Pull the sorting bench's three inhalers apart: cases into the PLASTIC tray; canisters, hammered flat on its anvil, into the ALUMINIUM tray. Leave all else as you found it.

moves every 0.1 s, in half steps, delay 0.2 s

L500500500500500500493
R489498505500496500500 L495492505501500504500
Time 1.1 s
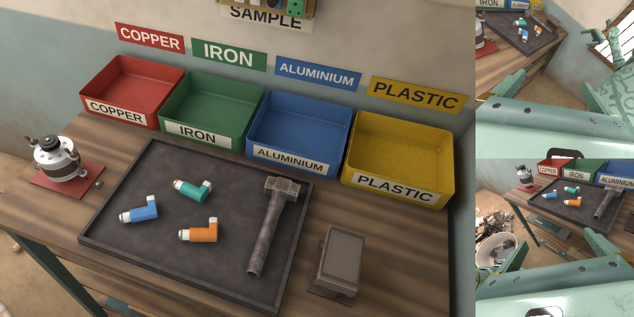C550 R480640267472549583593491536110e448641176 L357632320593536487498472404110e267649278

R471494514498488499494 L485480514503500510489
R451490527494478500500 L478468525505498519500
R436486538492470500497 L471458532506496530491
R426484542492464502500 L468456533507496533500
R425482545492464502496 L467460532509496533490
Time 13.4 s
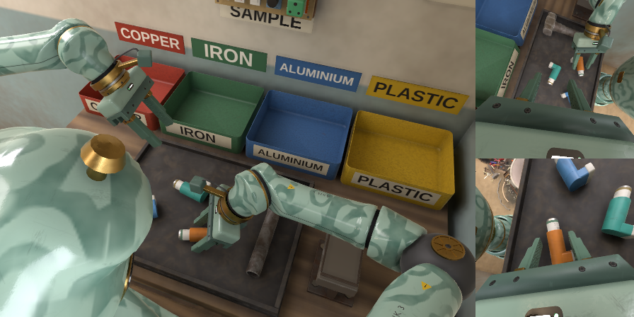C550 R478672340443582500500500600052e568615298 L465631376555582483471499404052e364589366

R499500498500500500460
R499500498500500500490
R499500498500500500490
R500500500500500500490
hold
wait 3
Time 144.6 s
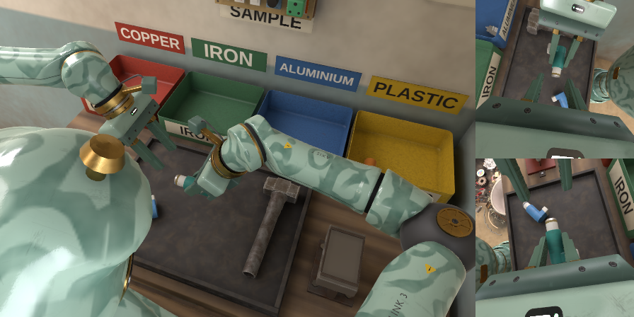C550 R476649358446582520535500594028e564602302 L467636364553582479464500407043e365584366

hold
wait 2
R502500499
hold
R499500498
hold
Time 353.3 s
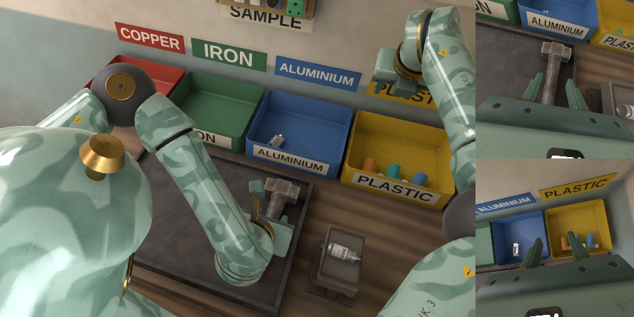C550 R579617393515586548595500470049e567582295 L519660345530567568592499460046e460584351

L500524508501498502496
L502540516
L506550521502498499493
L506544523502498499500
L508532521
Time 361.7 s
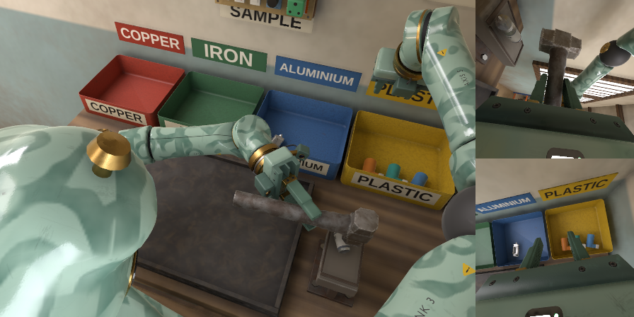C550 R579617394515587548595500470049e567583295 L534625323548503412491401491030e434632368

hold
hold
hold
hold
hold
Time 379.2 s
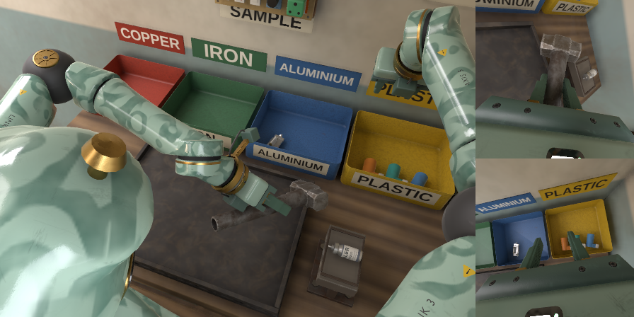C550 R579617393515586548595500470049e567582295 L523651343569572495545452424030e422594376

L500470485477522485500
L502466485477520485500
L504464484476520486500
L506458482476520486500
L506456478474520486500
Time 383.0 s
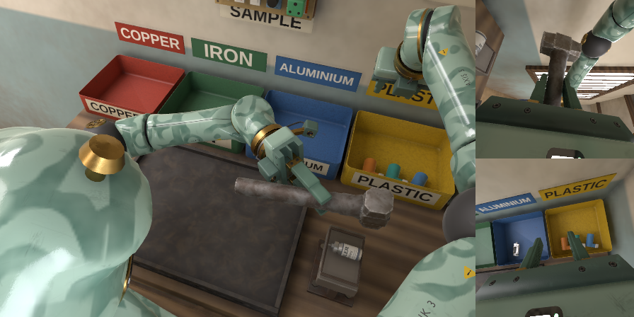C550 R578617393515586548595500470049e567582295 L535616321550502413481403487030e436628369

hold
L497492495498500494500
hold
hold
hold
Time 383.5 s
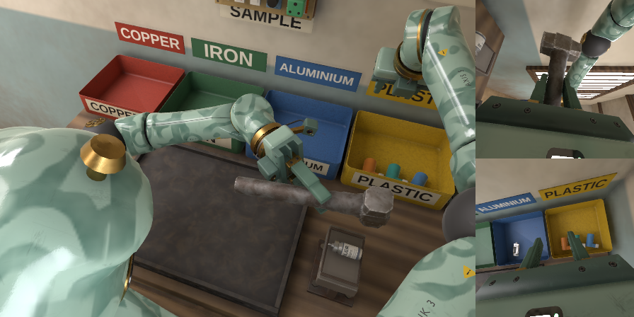C550 R579617393515586548595500470049e567582295 L535616322550502413481403487030e436628369

hold
hold
hold
hold
L497492505495500497500
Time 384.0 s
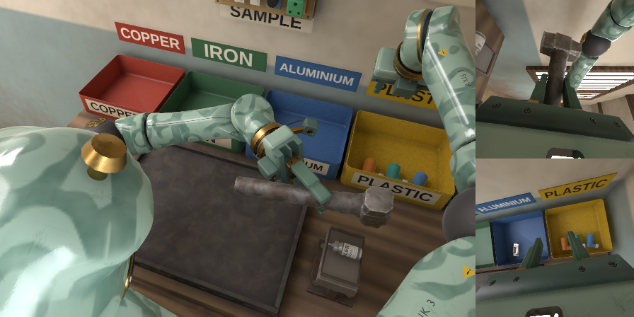C550 R579617393515586548595500470049e567582295 L535616322550502413481403487030e436628369

L498490509491500498500
hold
L501516502495500505500
L504632507482498542500
L506712513472498567500
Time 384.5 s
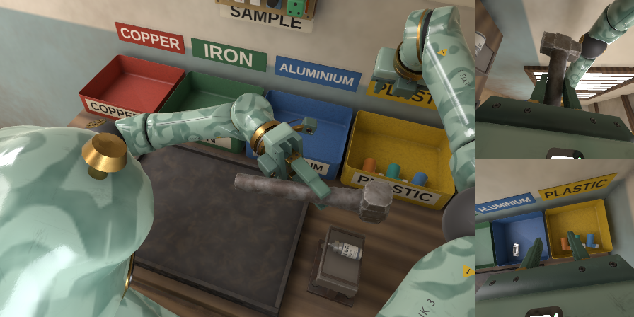C550 R579617393515586548595500470049e567582295 L535615324550500413483402490030e436628369

L501542502493500512500
L494318485521500439500
L489314482524500442500
L489422489
hold
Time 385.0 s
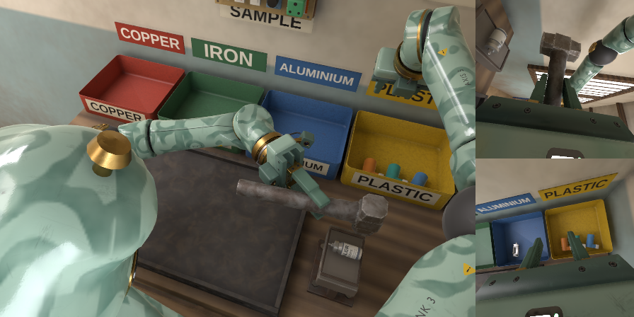C550 R579617393515586548595500470049e567582295 L535618324551501414486401491030e435631368

hold
hold
hold
L497492495
hold
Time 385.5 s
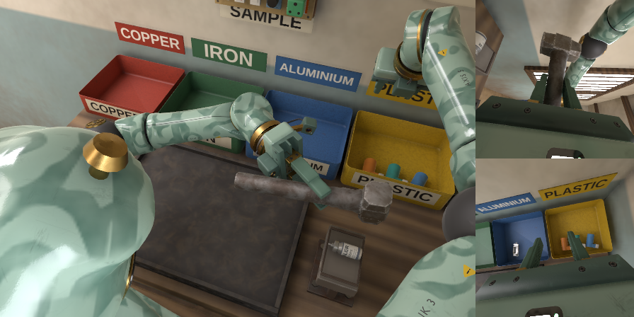C550 R579617393515586548595500470049e567582295 L535615324550500414483402490030e435628369

hold
L497492497
hold
hold
L501498502
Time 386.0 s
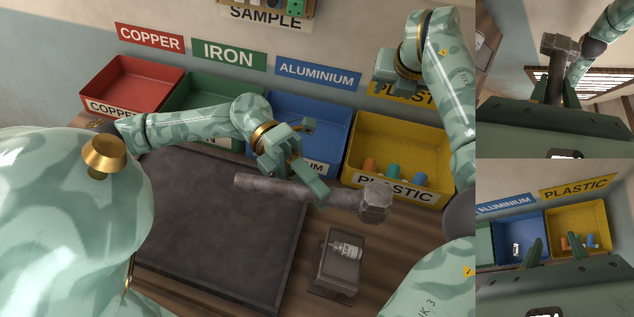C550 R579617393515586548595500470049e567582295 L535615323550500414483402490030e435628369

L501502504
hold
L500518500495500505500
L504632507482498542500
L506714513472498567500
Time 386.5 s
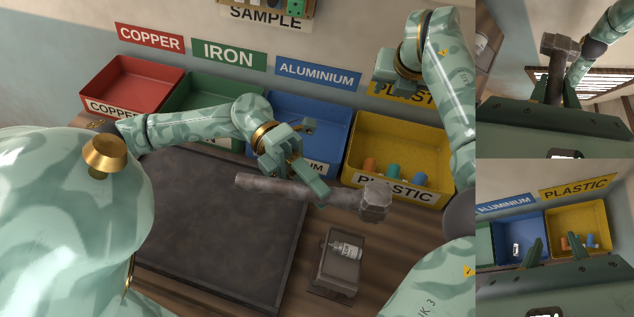C550 R579617393515586548595500470049e567582295 L535616324550500414483402490030e435629369

L501544502493498512500
L494318485521500439500e495442526
L491316482524502444500e499434527
L491422488e502474508
hold
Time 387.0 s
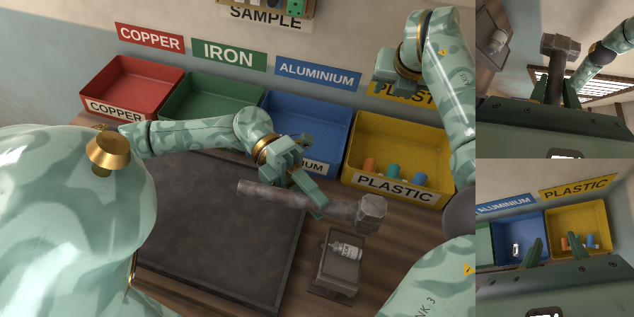C550 R579617393515586548595500470049e567582295 L536618324551500414486401492030e435631368

hold
L498492499498500494500
hold
L501568502489498520500
L506702509475496561500
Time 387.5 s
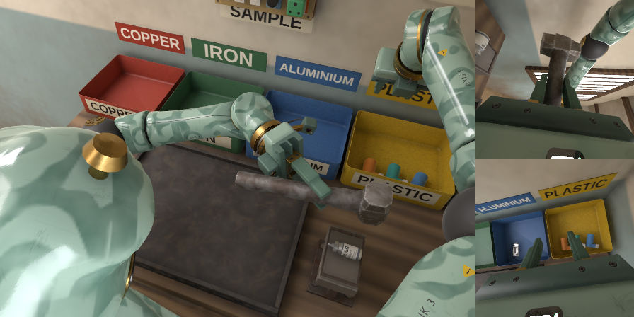C550 R579617393515586548595500470049e567582295 L535616324550501414484402489030e435627369

L502648506483496544500
L495404491510498466500
L491298482527500439500
L487364483515504457500
L495470497
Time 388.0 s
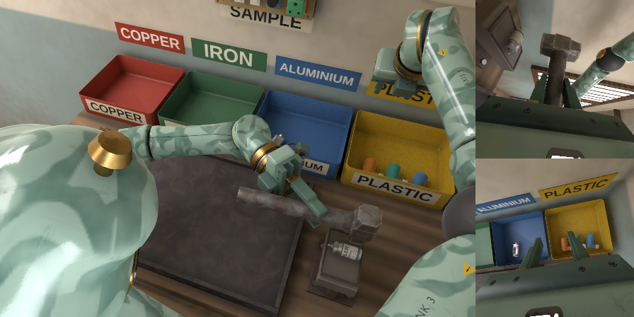C550 R579617394515587548595500470049e567583295 L536623325553502415492401492030e434633368

hold
L498492501497500495500
hold
hold
L506636509482500542500
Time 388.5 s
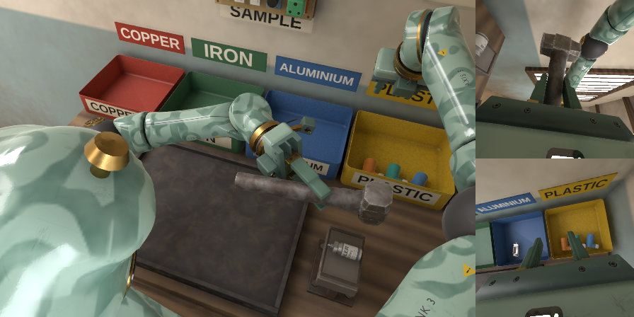C550 R579617393515586548595500470049e567582295 L535615324552501414483402489030e435628369

L510732516472500572500
L501560502491500515500
L494318485521500439500
L490316480522500444500
L491430488508500477500
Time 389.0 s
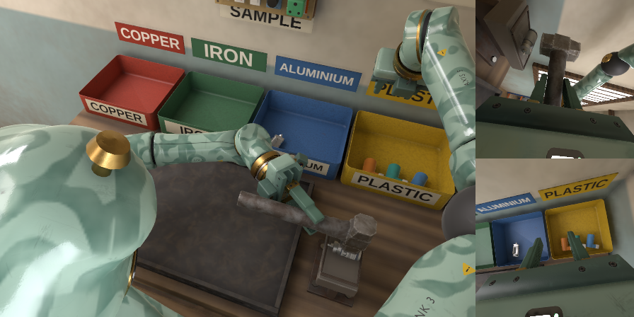C550 R579618394515587548595500470049e567583295 L536632325551502414499400497030e435636366

hold
hold
hold
hold
L503634505484502541500
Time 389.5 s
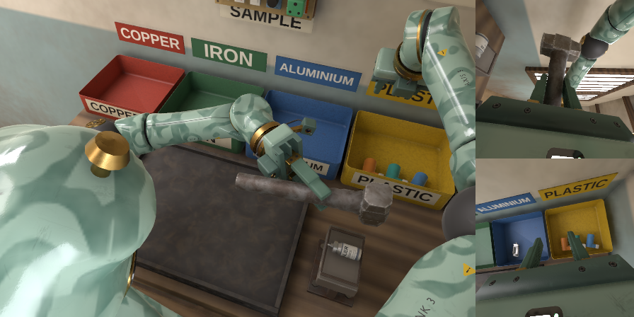C550 R579617394515587548595500470049e567582295 L535616324551501414482402489030e435628369

L506732513474502573500
L499562502492500517500
L494320485519500439500
L489318482522500444500
L491424488510500475500
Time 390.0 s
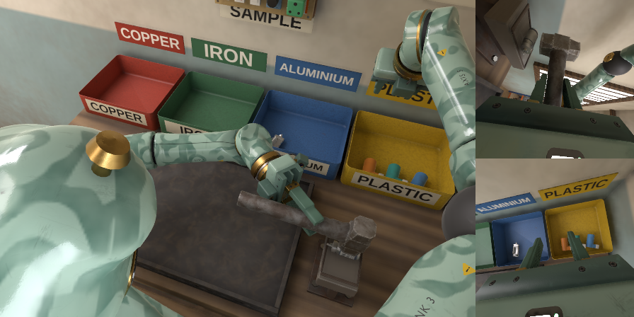C550 R579618394515587548595500470049e567583295 L536633325550503413500400496030e436636366

hold
L501494504
L498492499
hold
L501570504489500522500
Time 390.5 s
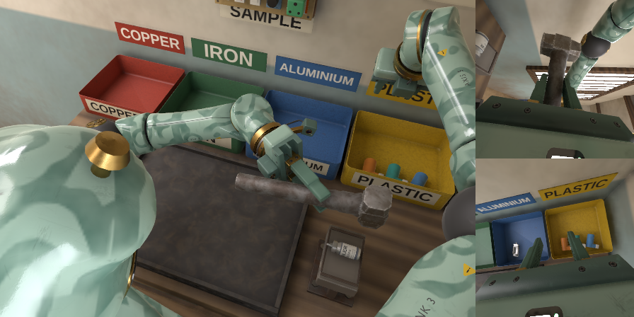C550 R579617394515587548595500470049e567582295 L535616323550502413483402488030e435628369

L507704517476498564500
L503652512482496548500e499536488
L496402493508498467500e492470517
L490304486527500439500e495436528
L488364485515504455500e501462512
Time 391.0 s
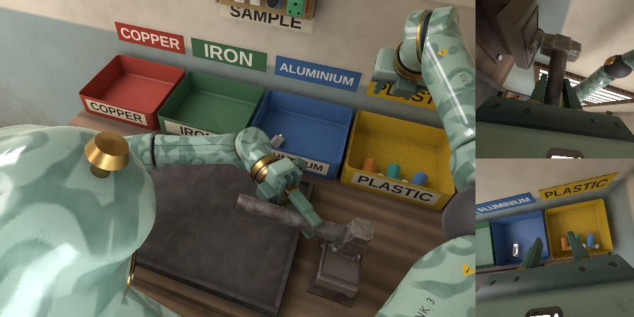C550 R579618394515587548595500470049e567583295 L536640325550506414508400498030e435636366

Le501498502
L501494504
hold
L497492497497498495500
L499498502497496497500
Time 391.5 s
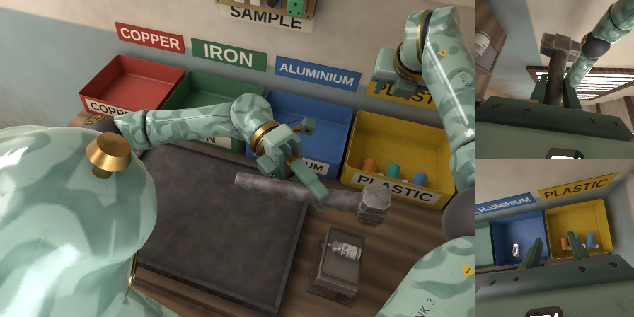C550 R579618394515587548595500470049e567583295 L535617324550502414483402488030e435627370

L502500506
hold
L500568500489498520500
L503702505476496564500
L502652506481498546500
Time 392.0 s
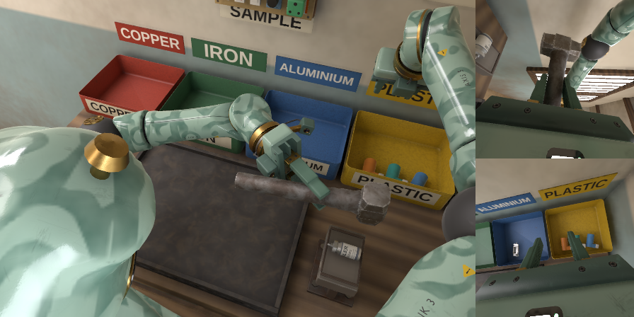C550 R579617393515586548595500470049e567583295 L535618325552502414485402489030e434627370

L497408497508502467500
L495306489526500441500
L490364486513502457500
hold
L501494504
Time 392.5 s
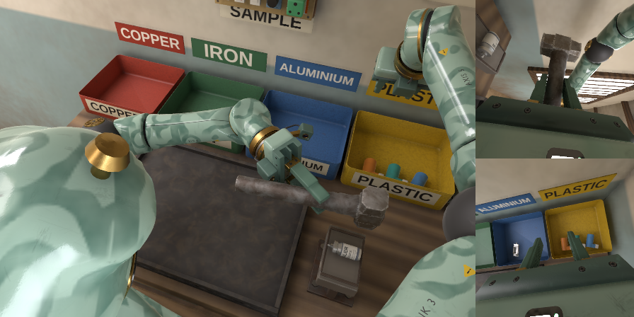C550 R579617393515586548595500470049e567582295 L535618324552502415485402488030e434628370

hold
L499566496491498519500
L503702497475496562500
L502654499481496546500
L499410496510498468500
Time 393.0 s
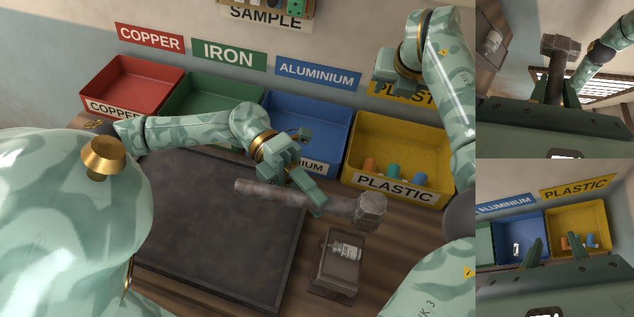C550 R578617393515586548595500470049e567582295 L535629324553505415498400493030e434629369

L494308493528500441500
L489364490515504457500
hold
hold
hold
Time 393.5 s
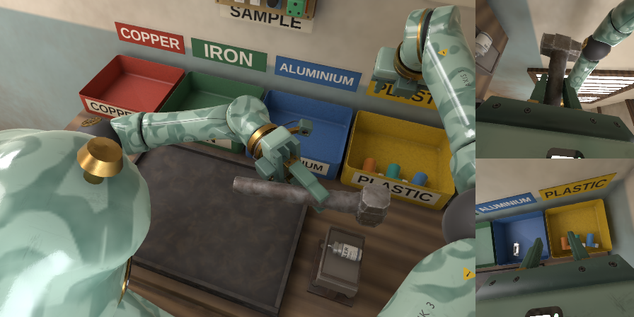C550 R578617393515586548595500470049e567582295 L535617324553503415484402486030e434628370

L497490495498500494500
hold
L498494492498498494500
L497494490
L495494491
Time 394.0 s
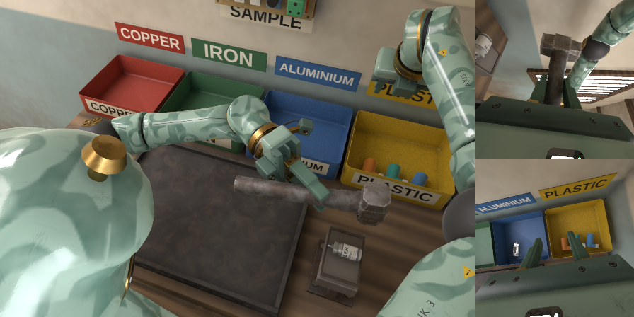C550 R579617393515586548595500470049e567583295 L535617324554502416484402487030e434628370

L497516495497500503500
L502634501482498542500
L503714503472496567500
L500542500492498510500
L497322495521502440500
